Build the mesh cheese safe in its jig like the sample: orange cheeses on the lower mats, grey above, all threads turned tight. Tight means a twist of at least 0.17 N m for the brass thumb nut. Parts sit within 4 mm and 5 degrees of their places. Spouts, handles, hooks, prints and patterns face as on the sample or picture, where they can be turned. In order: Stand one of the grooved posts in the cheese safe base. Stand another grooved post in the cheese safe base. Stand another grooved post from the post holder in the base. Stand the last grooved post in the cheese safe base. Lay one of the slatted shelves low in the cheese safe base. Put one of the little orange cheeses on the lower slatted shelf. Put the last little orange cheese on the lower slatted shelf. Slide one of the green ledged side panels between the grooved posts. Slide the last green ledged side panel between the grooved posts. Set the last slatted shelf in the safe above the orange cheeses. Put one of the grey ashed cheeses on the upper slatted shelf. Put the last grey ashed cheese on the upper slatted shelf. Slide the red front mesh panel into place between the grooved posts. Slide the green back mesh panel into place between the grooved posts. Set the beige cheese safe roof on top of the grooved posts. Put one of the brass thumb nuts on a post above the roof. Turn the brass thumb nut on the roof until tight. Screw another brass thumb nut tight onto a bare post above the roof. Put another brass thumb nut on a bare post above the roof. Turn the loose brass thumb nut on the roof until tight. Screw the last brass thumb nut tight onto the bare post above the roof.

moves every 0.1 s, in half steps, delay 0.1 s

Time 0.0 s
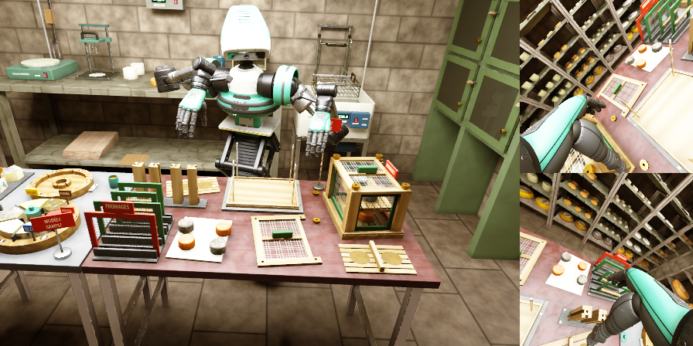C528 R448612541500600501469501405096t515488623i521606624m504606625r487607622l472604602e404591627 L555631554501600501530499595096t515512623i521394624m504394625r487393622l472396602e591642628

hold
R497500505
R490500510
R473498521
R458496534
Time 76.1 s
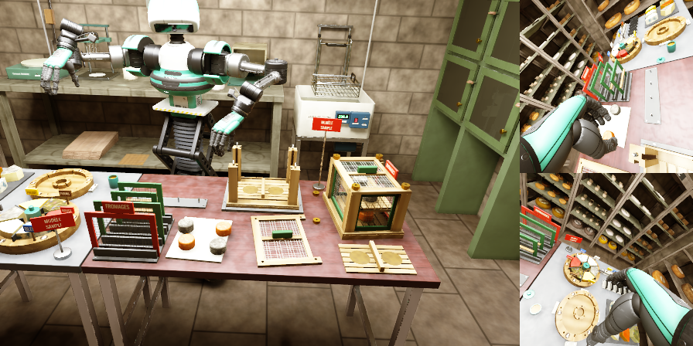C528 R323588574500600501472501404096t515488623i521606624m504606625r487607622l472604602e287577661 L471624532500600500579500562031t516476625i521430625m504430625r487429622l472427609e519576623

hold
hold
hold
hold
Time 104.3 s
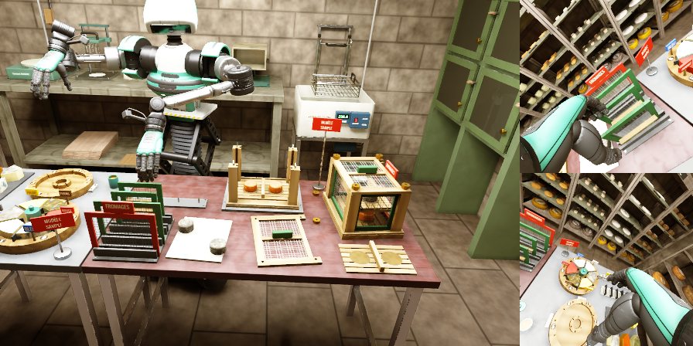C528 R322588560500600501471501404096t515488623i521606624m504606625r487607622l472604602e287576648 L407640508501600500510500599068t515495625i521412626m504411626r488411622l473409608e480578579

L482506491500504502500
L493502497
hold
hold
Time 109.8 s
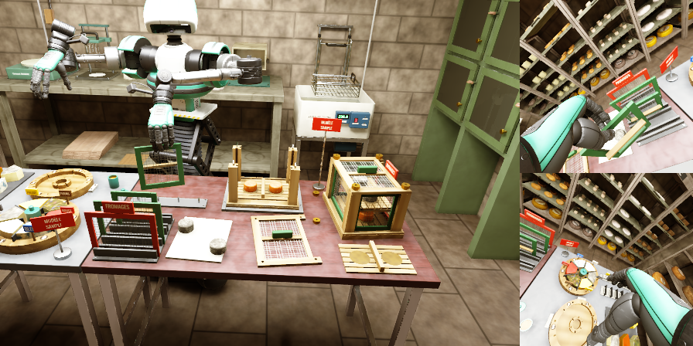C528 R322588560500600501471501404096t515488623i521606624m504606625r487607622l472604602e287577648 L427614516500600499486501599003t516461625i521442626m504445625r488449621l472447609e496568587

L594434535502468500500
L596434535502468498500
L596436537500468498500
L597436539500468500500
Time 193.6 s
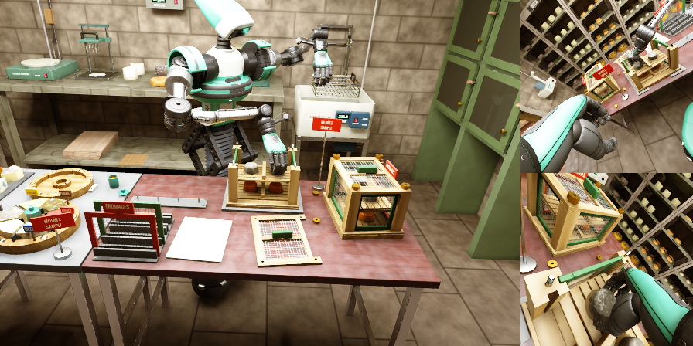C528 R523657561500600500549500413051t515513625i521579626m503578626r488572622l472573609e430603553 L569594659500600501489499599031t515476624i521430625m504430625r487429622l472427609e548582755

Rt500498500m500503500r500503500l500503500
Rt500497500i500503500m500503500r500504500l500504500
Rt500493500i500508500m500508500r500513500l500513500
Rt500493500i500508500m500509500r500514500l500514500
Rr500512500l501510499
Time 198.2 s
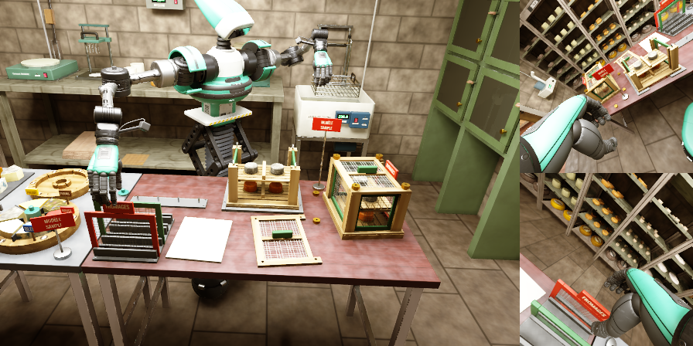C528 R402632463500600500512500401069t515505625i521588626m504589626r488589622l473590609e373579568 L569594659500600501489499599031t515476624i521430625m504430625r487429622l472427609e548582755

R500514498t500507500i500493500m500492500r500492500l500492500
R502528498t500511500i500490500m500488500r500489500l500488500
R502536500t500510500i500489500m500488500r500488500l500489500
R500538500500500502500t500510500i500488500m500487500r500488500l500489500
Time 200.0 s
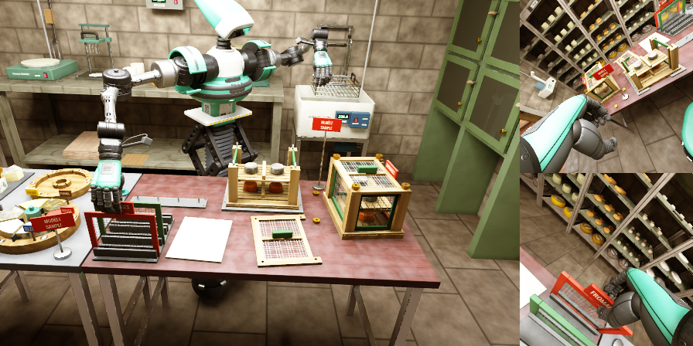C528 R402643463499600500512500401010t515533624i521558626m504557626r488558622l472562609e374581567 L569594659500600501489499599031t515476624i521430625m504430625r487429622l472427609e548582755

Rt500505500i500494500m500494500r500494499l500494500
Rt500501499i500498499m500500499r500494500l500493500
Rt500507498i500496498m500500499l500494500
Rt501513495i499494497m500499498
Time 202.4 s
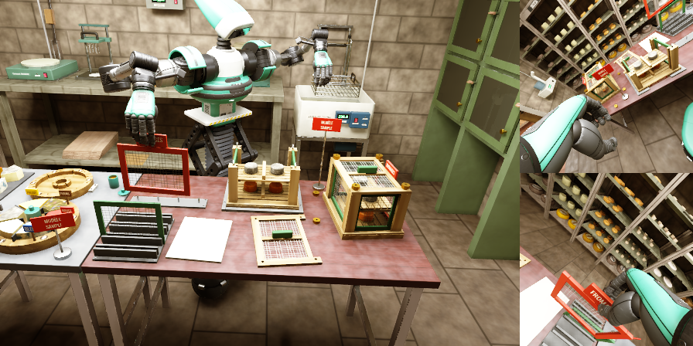C528 R429602484500600500512500401003t516536624i521555626m504553625r487549621l473550609e371576570 L569594659500600501489499599031t515476624i521430625m504430625r487429622l472427609e548582755

R542600531
R536596528t500514495m500497498r501499500
R529582525
R522564520
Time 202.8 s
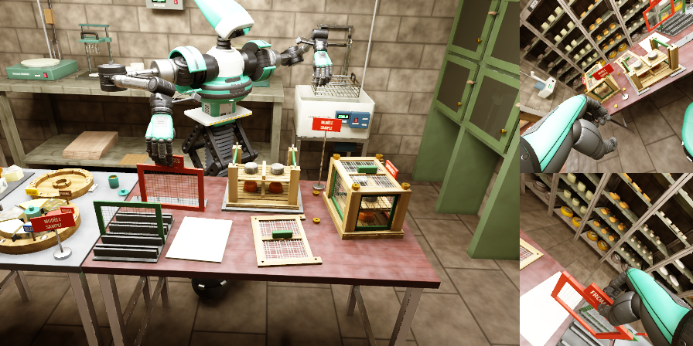C528 R437622490500600500512500401003t516536624i521555626m504553625r488550622l473550609e370576571 L569594659500600501489499599031t515476624i521430625m504430625r487429622l472427609e548582755

R515542513
R509522506
R505508503498500500500
hold
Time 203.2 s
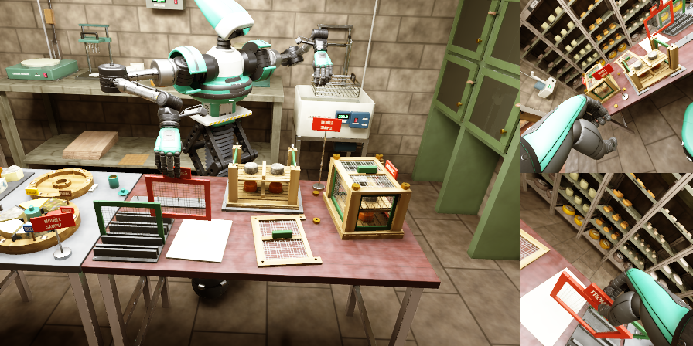C528 R440630492500600500512500401003t516536624i521555626m504553625r488550622l473550609e370577571 L569594659500600501489499599031t515476624i521430625m504430625r487429622l472427609e548582755

hold
hold
B496500500
B483501501
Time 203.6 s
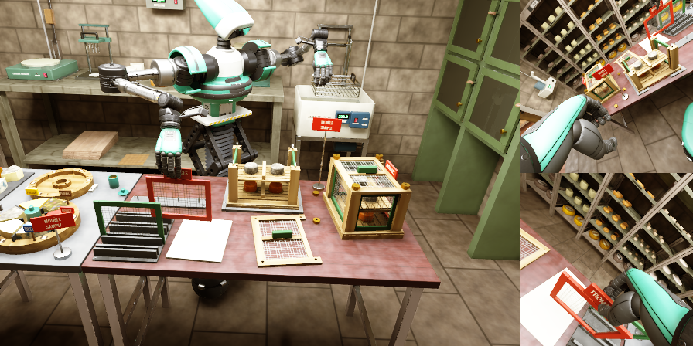C528 R440630493500600500512500401003t516536624i521555626m504553625r488550622l473550609e370577571 L569594659500600501489499599031t515476624i521430625m504430625r487429622l472427609e548582755

Rt499513495r500498499 B467501502
B453501503
B448501503
B451502503
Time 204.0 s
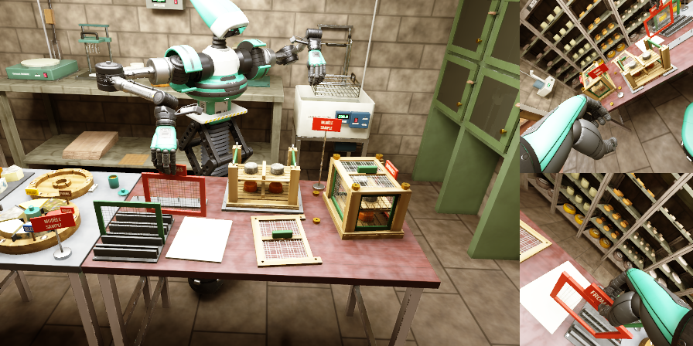C528 R430630505500600500512500401003t515536624i521555626m504553625r488550622l473550609e359577582 L558594673500600501489499599031t515476624i521430625m504430625r487429622l472427609e537582768

B464502502
B482501501
hold
hold
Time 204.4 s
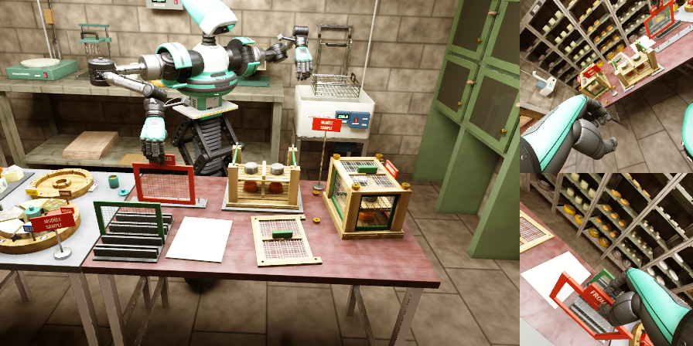C528 R424630512500600499513499401003t515536624i521555626m504553625r488550622l473550609e353576590 L552594681500600500488500599031t515476624i521430625m504430625r487429622l472427609e530582776

hold
hold
hold
R495496505
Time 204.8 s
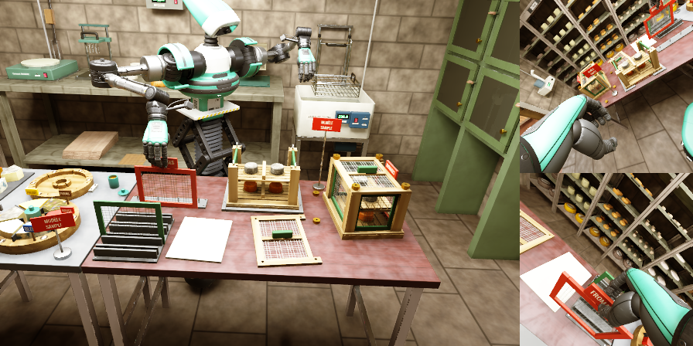C528 R424630512500600499513499401003t515536624i521555626m504553625r488550622l473550609e354577589 L552594681500600500488500599031t515476624i521430625m504430625r487429622l472427609e530582776

hold
hold
hold
hold
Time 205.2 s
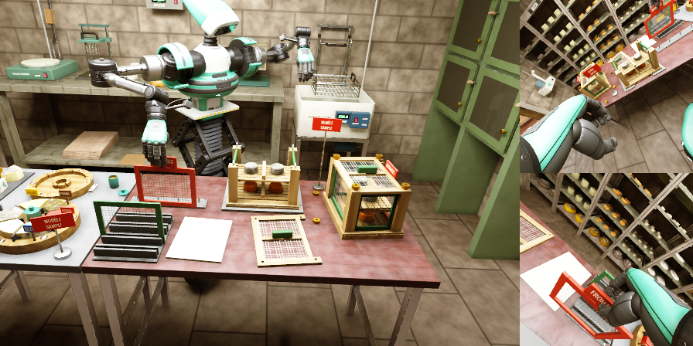C528 R424630512500600500513500401003t515536624i521555626m504553625r488550622l473550609e353576590 L552594680500600501488499599031t515476624i521430625m504430625r487429622l472427609e530582776

R503490506
R510480510
R522462518
R533448526
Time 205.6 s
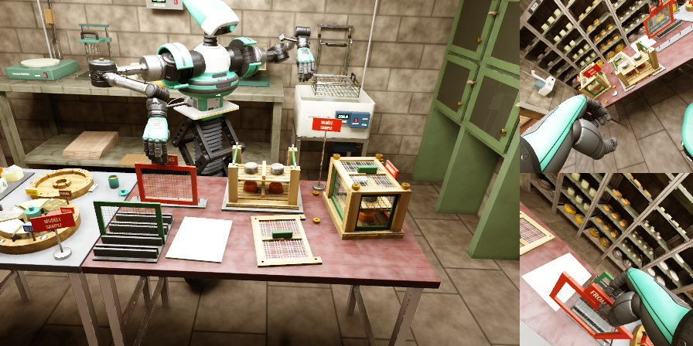C528 R427625514500600499513499401003t515536624i521555626m504553625r488550622l473550609e354576589 L552594680500600501488499599031t515476624i521430625m504430625r487429622l472427609e530582776

R545432534
R551422541
R558414546500498500500
R560412548
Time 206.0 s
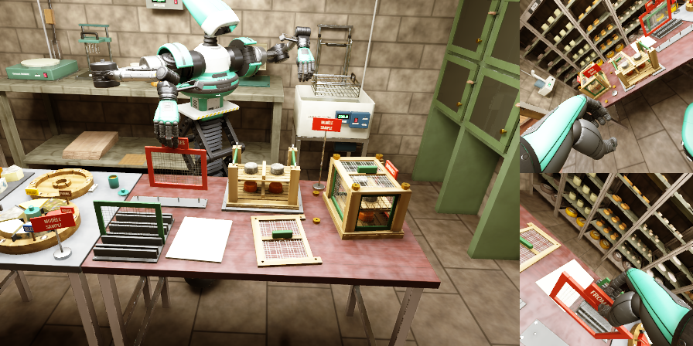C528 R436611521500600499513499401003t515536624i521555626m504553625r488550622l473550609e357578586 L552594680500600501488499599031t515476624i521430625m504430625r487429622l472427609e530582776

R560414548
R562416549500500500500
R565422551t499513496i500490496
R569432554498498500500
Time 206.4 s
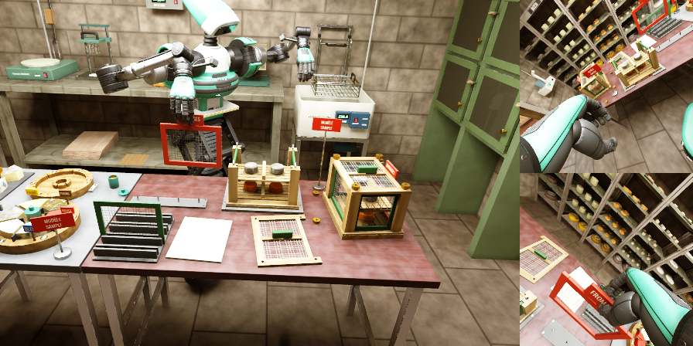C528 R449594532501600499513499401003t515536624i521555626m504553625r488550622l473550609e369580578 L552594680500600501488499599031t515476624i521430625m504430625r487429622l472427609e530582776

R574450559e573494464
R579466564e579494467
R584480568e582494470
R589494571500498498500e581488477
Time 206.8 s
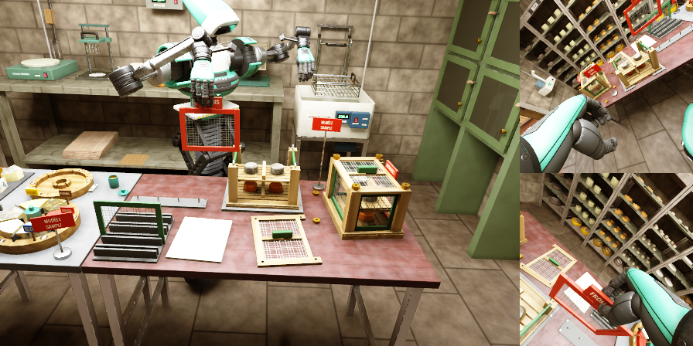C528 R464587544500600498514498401003t515535624i521554626m504553625r487550622l473550609e385579571 L552594680500600501488499599031t515476624i521430625m504430625r487429622l472427609e530582776

R591498572e574468484
R591500572e575454490
R589502573500498500500e574448494
R589500573e578442502 Le502500500
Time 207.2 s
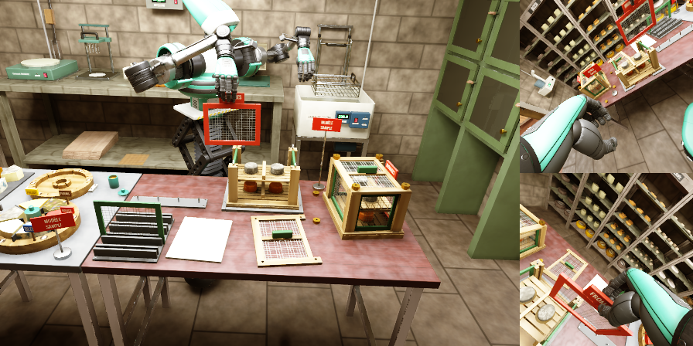C528 R482587559501600497515497401003t515535624i521554626m504553625r487550622l473550609e401571569 L552594680500600501488499599031t515476624i521430625m504430625r487429622l472427609e530582776

R589502573e575434510
R589506571500498498500e579436518
R582516568e572440523
R575524561e566448526
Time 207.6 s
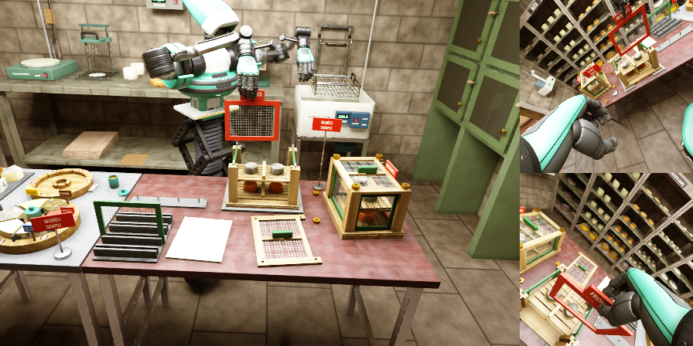C528 R502589575501600497516496401003t515535624i521554625m504553625r487550622l473550609e416558572 L552594680500600501488499599031t515476624i521430625m504430625r487429622l472427609e530582776

R558532546e555468522
R541538533e541492513
R524536520
R512526510498498498500
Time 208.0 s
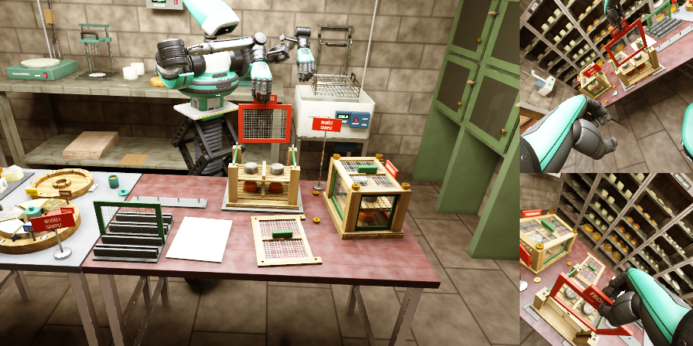C528 R510596581501600497516496401003t515535624i521554625m504553625r487550622l473550609e425555575 L552594680500600501488499599031t515476624i521430625m504430625r487429622l472427609e530582776

hold
R500502500500500500500
R500498500
hold
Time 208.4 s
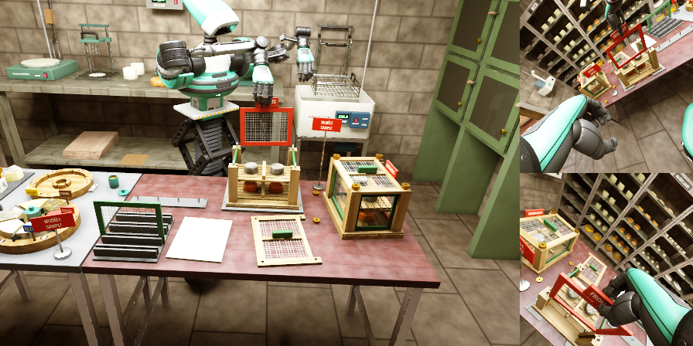C528 R510597582501600496517496401003t515535624i521554625m504553625r487550622l473550609e426556575 L552594680500600501488499599031t515476624i521430625m504430625r487429622l472427609e530582776

hold
R498502502500502500500
R497504505500506500500e503488506
R497504507500508500500e503482507
R497502507500508500500e506482509
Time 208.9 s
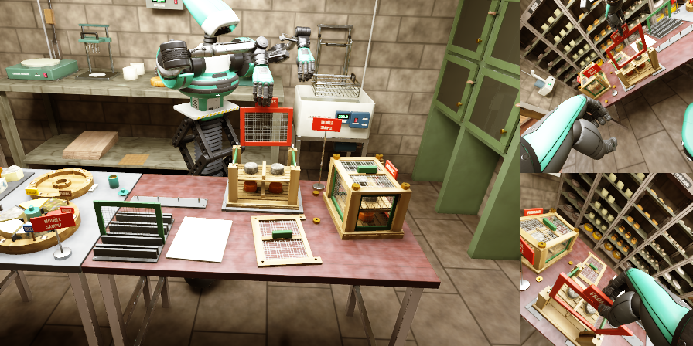C528 R510598582501600496514496401003t515535624i521554625m504553625r487550622l473550609e427554576 L552594680500600501488499599031t515476624i521430625m504430625r487429622l472427609e530582776

R499502504500506500500e501490504
R498502500
Rt501514496i499492497m500498499r501497499
hold
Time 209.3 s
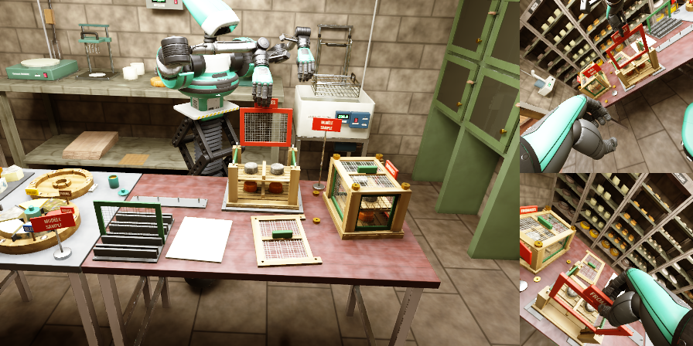C528 R509598583501600496511496401003t515535624i521554626m504553625r487550622l473550609e427552577 L552594680500600501488499599031t515476624i521430625m504430625r487429622l472427609e530582776

hold
hold
R500498502500498500500
hold
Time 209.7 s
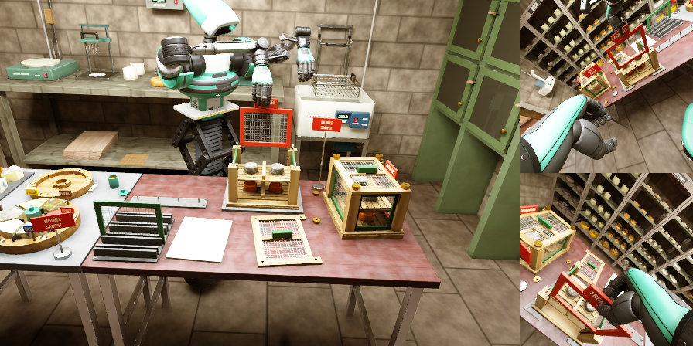C528 R509598583501600496511496401003t515535624i521554626m504553625r488550622l473550609e427553577 L552594680500600501488499599031t515476624i521430625m504430625r487429622l472427609e530582776

R500498502500496500500
R500498500500496500500
hold
hold
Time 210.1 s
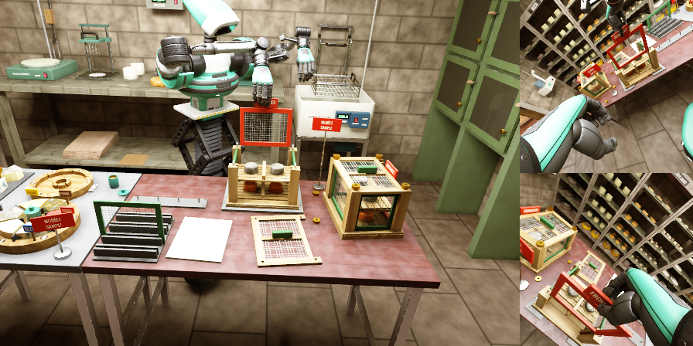C528 R509598583501600496513496401003t515535624i521554626m504553625r488550622l473550609e427553577 L552594680500600501488499599031t515476624i521430625m504430625r487429622l472427609e530582776

hold
R500504502
R500508502500498500500
R500514502
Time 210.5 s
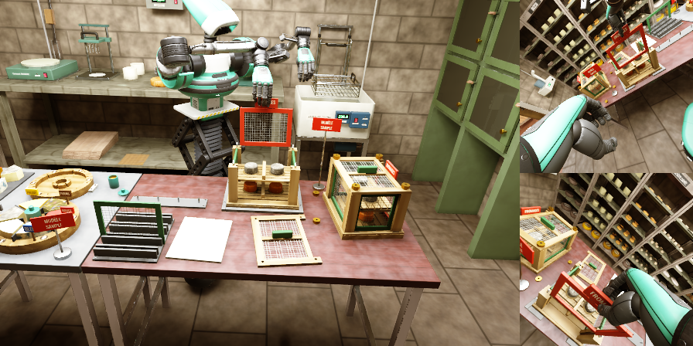C528 R510599583501600496513496401003t515535624i521554626m504553625r488550622l473550609e427553576 L552594680500600501488499599031t515476624i521430625m504430625r487429622l472427609e530582776

R500516500
R498512500
hold
hold
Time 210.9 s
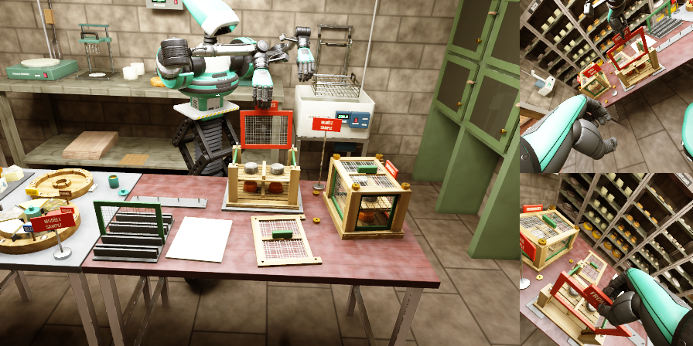C528 R510601583501600496514496401003t515535624i521554626m504553625r488550622l473550609e427554576 L552594680500600501488499599031t515476624i521430625m504430625r487429622l472427609e530582776

hold
R500486500
R500476500
R500478500
hold
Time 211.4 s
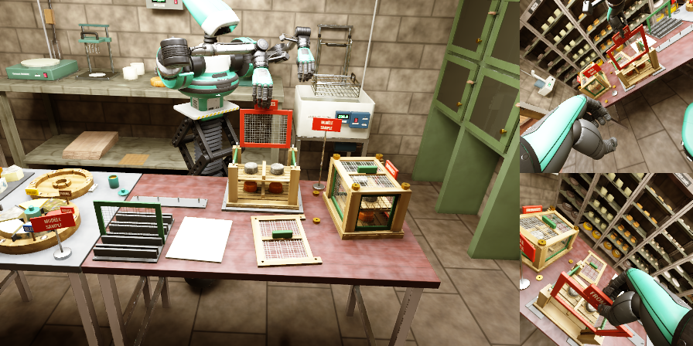C528 R509599583501600496514496401003t515535624i521554626m504553625r488550622l473550609e426553576 L552594680500600501488499599031t515476624i521430625m504430625r487429622l472427609e530582776

hold
hold
hold
hold
R500500502
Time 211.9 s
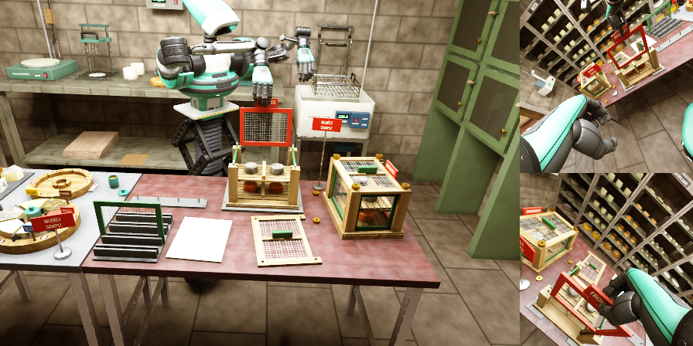C528 R509598583501600496514496401003t515535624i521554626m504553625r488550622l473550609e426553576 L552594680500600501488499599031t515476624i521430625m504430625r487429622l472427609e530582776

hold
hold
hold
R498500498
R497500496
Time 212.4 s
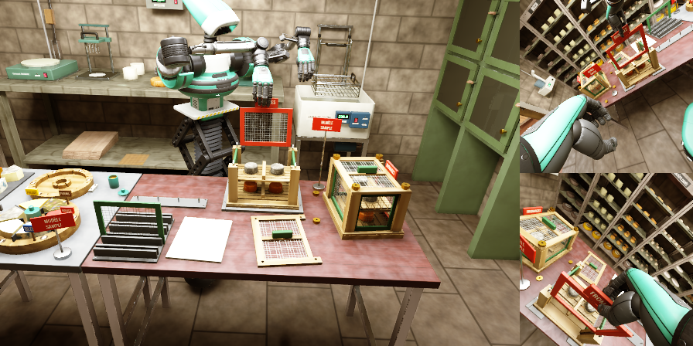C528 R510598583501600496514496401003t515535624i521554626m504553625r488550622l473550609e427553576 L552594680500600501488499599031t515476624i521430625m504430625r487429622l472427609e530582776

R497504496
R500508498
R500514500
R500516500
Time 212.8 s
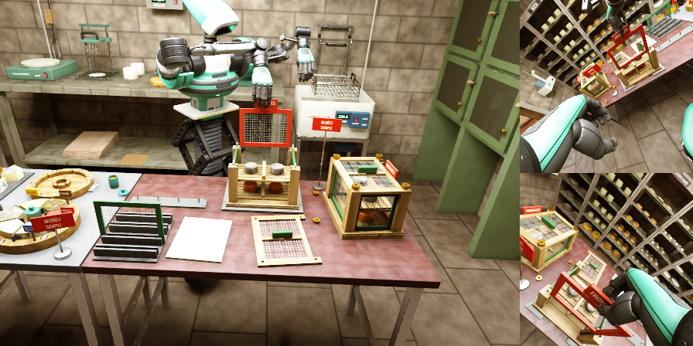C528 R509600583501600496514496401003t515535624i521554626m504553625r488550622l473550609e426554576 L552594680500600501488499599031t515476624i521430625m504430625r487429622l472427609e530582776

hold
R500504500
hold
hold
R500486500
